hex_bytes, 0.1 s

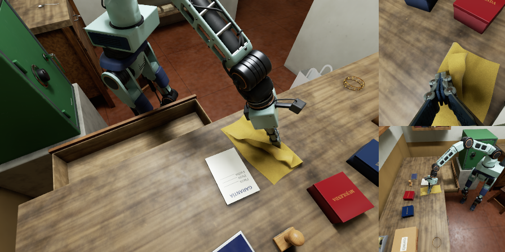R 255 508 288, 47 87 -13, -26 -1 -96, 0. Camera 1418, -3 82 57, 100 4 0

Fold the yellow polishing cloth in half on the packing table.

7F07FF81B800800800FFF
